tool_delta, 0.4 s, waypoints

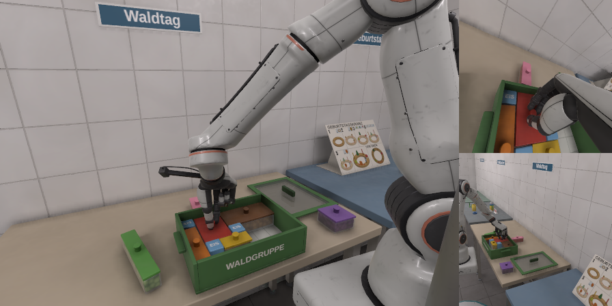R -69 388 605, -2 100 -2, 7 2 100, 10, tips 22 49 176, 34 80 178, 8 81 178, -15 61 80, -31 60 72. Base. Camera 1329, -1 27 96, 100 3 0

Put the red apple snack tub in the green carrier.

R500500494500500500509t500495500i500506500m500506500r500500501l500499501 B500500500
